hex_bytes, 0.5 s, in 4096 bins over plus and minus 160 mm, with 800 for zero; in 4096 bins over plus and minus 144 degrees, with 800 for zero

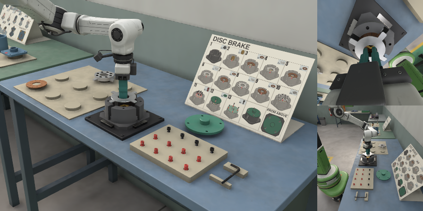R -111 542 1213, -1 100 0, 3 0 -100, 13. Base. Camera 641, 1 43 90, 100 -3 0

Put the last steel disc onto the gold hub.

82883985A800800800D46800800800
